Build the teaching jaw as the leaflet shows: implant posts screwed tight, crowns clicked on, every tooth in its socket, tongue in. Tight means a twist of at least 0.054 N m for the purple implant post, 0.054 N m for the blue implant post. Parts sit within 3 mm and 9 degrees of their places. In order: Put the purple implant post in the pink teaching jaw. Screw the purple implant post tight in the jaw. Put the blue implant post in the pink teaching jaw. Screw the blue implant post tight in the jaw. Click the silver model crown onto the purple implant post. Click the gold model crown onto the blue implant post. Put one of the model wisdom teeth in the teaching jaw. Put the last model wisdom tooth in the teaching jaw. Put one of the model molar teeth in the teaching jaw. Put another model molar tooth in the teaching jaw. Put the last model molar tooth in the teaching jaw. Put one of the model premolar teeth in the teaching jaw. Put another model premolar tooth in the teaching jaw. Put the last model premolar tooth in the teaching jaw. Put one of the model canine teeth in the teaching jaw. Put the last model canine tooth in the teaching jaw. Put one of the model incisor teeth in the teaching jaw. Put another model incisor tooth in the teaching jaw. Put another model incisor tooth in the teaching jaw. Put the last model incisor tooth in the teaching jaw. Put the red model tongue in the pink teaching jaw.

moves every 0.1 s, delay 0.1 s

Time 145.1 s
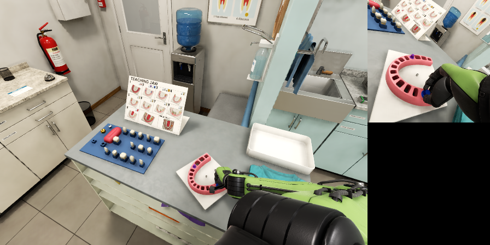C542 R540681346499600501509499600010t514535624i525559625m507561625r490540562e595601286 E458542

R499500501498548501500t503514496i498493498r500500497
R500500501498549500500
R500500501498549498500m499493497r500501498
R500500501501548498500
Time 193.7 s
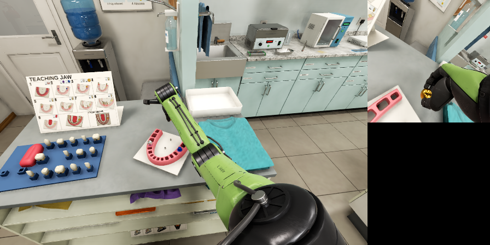C542 R481634410503600501503499600023t516526624i524564626m507564626r489543556e518609327 E458542

B474502463
B481501473
R498501501 B489501484
R497501501 B494501496
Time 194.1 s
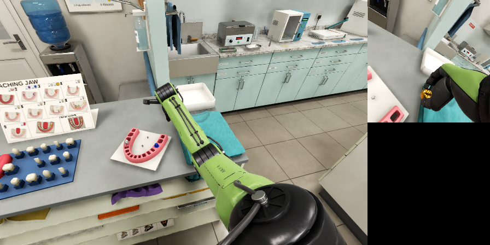C542 R481634410502600501502499600023t516526624i524564626m507564626r489543556e517609328 E458542

B488501510
B473500527
R501497497500500500500t500513497i498491497 B459499545
R502495494 B452498554
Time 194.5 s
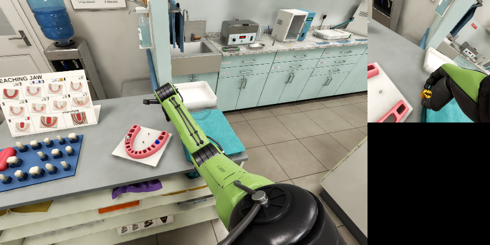C542 R481635409503600500502500600023t516526624i524564626m507564626r489543556e520609326 E458542

B454498553
B464499544
B479499528
R499503504
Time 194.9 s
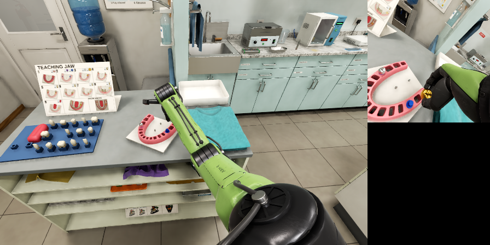C542 R481633410502600500502500600023t515526624i524563626m507564626r489543556e518609329 E458542

R499502502
R499501501
hold
R501498499
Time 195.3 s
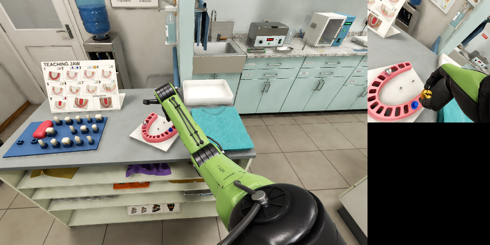C542 R481634410503600500502500600023t515526624i524563626m507564626r489543556e519609327 E458542

hold
hold
hold
hold
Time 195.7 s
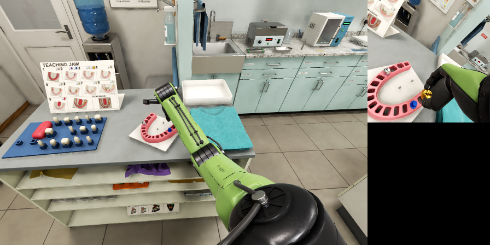C542 R481634410503600500502500600023t515526624i524563626m507564626r489543556e519609327 E458542

hold
R500513497
R500527494500500501500
R501532494
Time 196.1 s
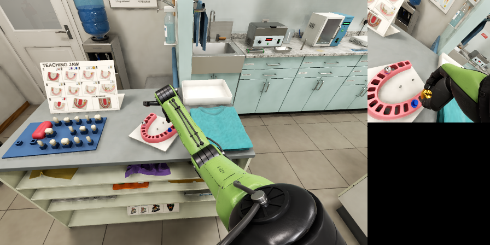C542 R481640409502600500502500600023t515526624i524563626m507564626r489543556e520612325 E458542

R501527497501500501500t502514497m499496498
R500517499
hold
R499500500500500500500
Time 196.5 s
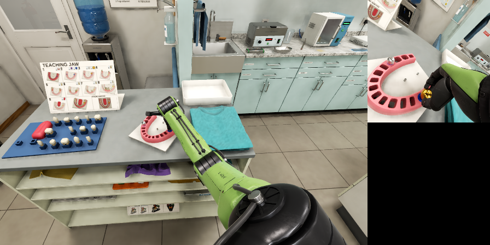C542 R481647408501600501502499600023t515526624i524563626m506564625r489543556e521614323 E458542

hold
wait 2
R500503499t502520494i498487495m500493497
R499507499500501501500t503524492i498485494m500491496
R499509499t503526492i498484495m500490496
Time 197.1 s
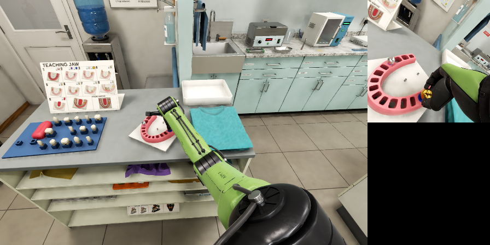C542 R481648408501600500502500600022t515526624i524563625m506563625r489543556e521615322 E458542

R500510500
R500510500500500500500i497484495
R500508500
R500508499500500500500
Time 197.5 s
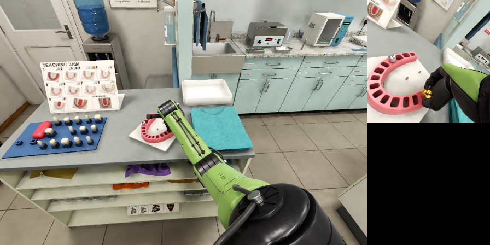C542 R481651408499600501503499600022t515526624i524562626m506563625r489543556e521615322 E458542

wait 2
Rt503520495i498487496m500493498
Rt502515496i498489496m500495499
R500505500t502512497i498491497m500496499
R500502500t502510498i499493498m500497500
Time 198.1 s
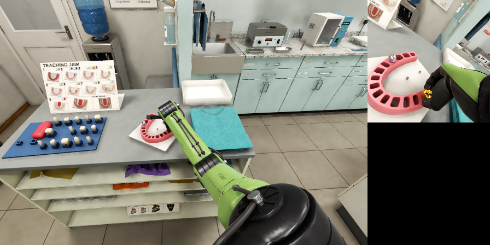C542 R481652409499600501503499600022t515526624i524563625m506563625r489543556e520615322 E458542

R500500500t502509498i499494498m501498499
R500498501t502508499m501498500
R499496501t501507499i499495499r500500501
R499495501m500499500r500499501
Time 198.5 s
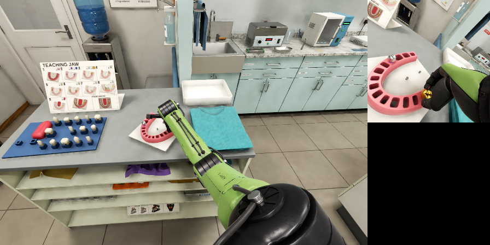C542 R481651408500600500503500600024t515525625i524563625m506564626r489543556e520615322 E458542

Rt501507499r500499502
Ri499496499
R500498500r500499502
Ri500499499
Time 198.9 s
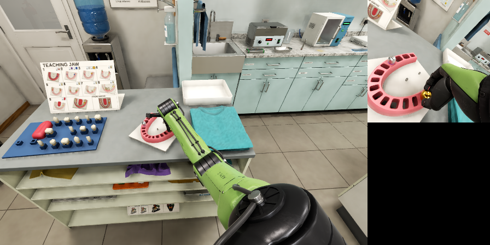C542 R481650409500600501503499600022t515526625i523561625m506564626r490542559e520615322 E458542

hold
Rt501505499r500500501
Rm500499499
hold
Rt501504499i500499500
Rt500501500m500500501
Rt500499500i500501500m500501501
Rt500498500i500503500m500503500
Rt500497500i500504500m500504500
Rt500496500i500505500m500505500
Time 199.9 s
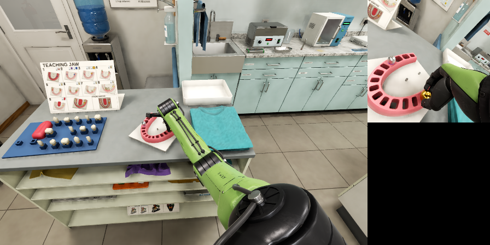C542 R481650409500600501503499600024t515524625i524562625m506564626r490542560e520615322 E458542

Rt500495499i500509500m500508500r500499503
Rt500498500r500499504
Rr500499504
Rt500501500i500502501m500501500r500500503
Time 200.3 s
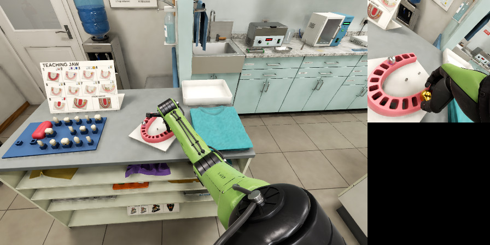C542 R481650409500600501503499600038t515519624i524571625m506573625r490541562e520615322 E458542

hold
Ri500501500
hold
Rr500500501
R500498500
R500494500500500499500
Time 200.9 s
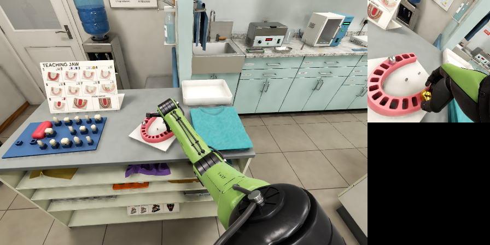C542 R481650409500600501503499600038t515520624i524573625m506574625r490541566e520615322 E458542

R500487500
R499479500500500499500
R499473500500500499500
R499470500500500499500
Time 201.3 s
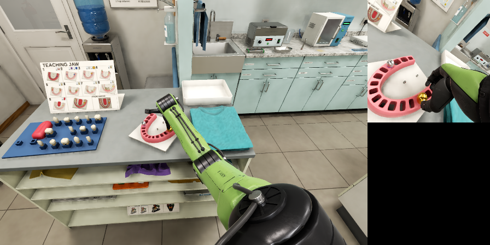C542 R481641409501600501503499600038t515520624i524573625m506574625r490541566e520613324 E458542

R500473499
R500482500500500499500
hold
hold
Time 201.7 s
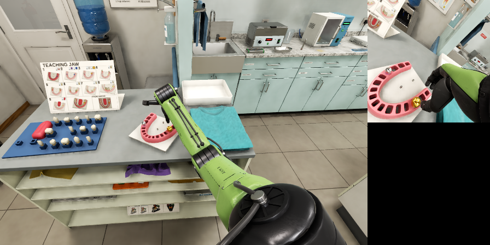C542 R481634409502600501502499600038t515520624i524573625m506574625r490541566e519610326 E458542

hold
hold
R500500499t500497501i499505502m499496498
Rt500487501i497515502m499483487
Rt500476500i495525500m499471467
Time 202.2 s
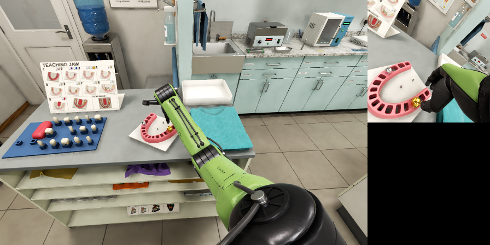C542 R481634408502600501502499600043t515516625i523580627m506566621r490541566e519610326 E458542

Rt500473498i494525497m500477459
Rt500480497i494516496m501489466
Rm501498485
Rm501499494
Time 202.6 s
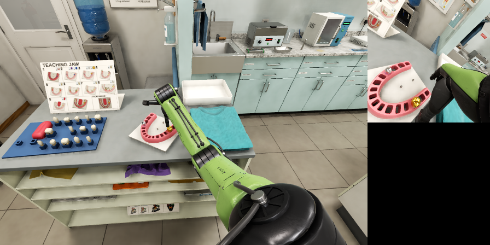C542 R481634408502600501503499600069t515489623i515603625m506543577r490541566e519610326 E458542

Rm500500497
hold
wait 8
R518500511500507500500t500504501i500499500
R537500523500514501500t500516502i500491501
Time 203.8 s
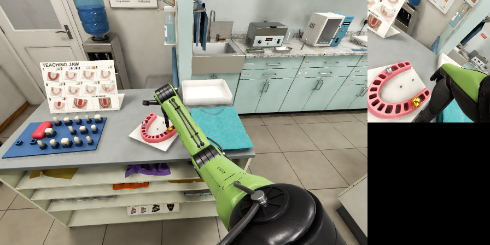C542 R481634408502600501503499600070t515488623i515602625m506543574r490541566e519610326 E458542

R549500529500518501500t500517501i500490500
R554500530500520502500t500514501
R557499529501521502500t500511500i500498498
R556499526502520503500t500513500i500493499
